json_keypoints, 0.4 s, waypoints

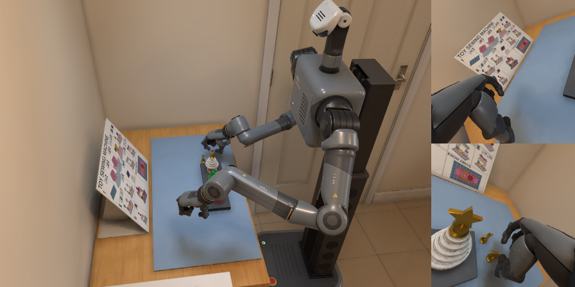R 429 -209 57, 6 -5 -100, 81 -59 8, 11, tips 17 27 108, 26 66 109, 6 44 75, -13 40 66. L 537 248 151, 0 0 -100, -90 44 0, 29, tips 17 -15 108, 27 -77 109, 6 -44 74, -13 -40 67. Base. Camera 541 1135 1181, -7 -78 -63, -100 8 2
{"right": {"points": [421.9, -202.7, 177.1, 416.2, -199.4, 56.3, 441.6, -217.8, 58.7], "thumb": [17.0, 26.9, 107.6], "index": [25.7, 65.8, 109.2], "middle": [5.6, 43.8, 75.0], "ring": [-13.1, 40.2, 66.4]}, "left": {"points": [537.1, 247.8, 270.6, 514.9, 258.6, 150.6, 558.9, 237.2, 150.5], "thumb": [17.4, -15.2, 107.9], "index": [26.8, -77.4, 109.1], "middle": [5.6, -43.8, 74.5], "ring": [-13.1, -40.2, 66.7]}, "base": [0.0, 0.0, 0.000]}

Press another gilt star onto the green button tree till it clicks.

{"right": {"points": [422.3, -202.9, 173.9, 416.7, -199.7, 53.1, 441.9, -218.1, 55.5], "thumb": [16.9, 26.8, 107.5], "index": [25.5, 66.6, 109.2], "middle": [5.6, 44.3, 75.0], "ring": [-13.2, 40.1, 66.0]}, "left": {"points": [537.2, 247.9, 270.5, 514.9, 258.7, 150.5, 559.0, 237.2, 150.4], "thumb": [17.5, -15.1, 107.9], "index": [26.7, -76.6, 109.1], "middle": [5.6, -43.9, 74.1], "ring": [-13.2, -40.4, 66.0]}}
